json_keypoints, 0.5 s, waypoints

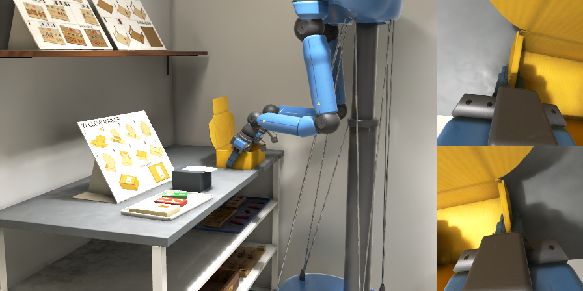R 417 -85 36, 53 0 -85, 0 -100 0, 13. L 416 145 26, 51 0 -86, 0 -100 0, 13. Base. Camera -305 2378 492, 32 -93 -16, -94 -33 0
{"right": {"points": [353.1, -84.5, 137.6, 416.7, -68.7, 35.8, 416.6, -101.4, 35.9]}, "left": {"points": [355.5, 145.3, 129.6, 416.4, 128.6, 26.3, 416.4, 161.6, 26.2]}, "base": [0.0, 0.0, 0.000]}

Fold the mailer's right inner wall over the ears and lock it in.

{"right": {"points": [353.8, -84.7, 116.8, 417.3, -69.9, 14.9, 417.2, -100.6, 15.0]}, "left": {"points": [354.2, 145.6, 124.3, 418.0, 134.1, 22.7, 418.0, 158.1, 22.7]}, "base": [0.1, -0.1, 0.000]}
